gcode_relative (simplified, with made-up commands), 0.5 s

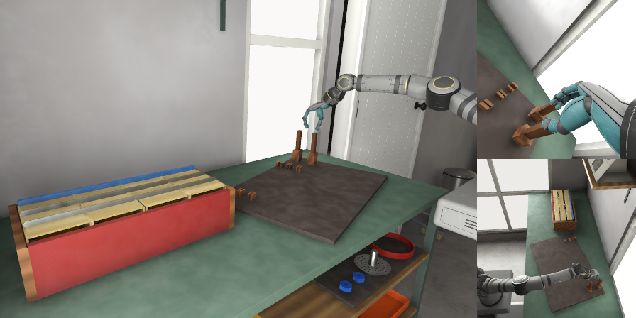R 716 42 177, 5 2 -100, 96 27 5, 30, tips 13 18 105, 20 60 106, 5 61 105. Base. Camera -91 1074 428, 74 -60 -30, -62 -78 2

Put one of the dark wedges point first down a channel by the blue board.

G91 G1 X0.0 Y1.1 Z0.0 A0.0 B0.0 C0.0 S29.9
M100 (base) -0.7 -3.6 0.0
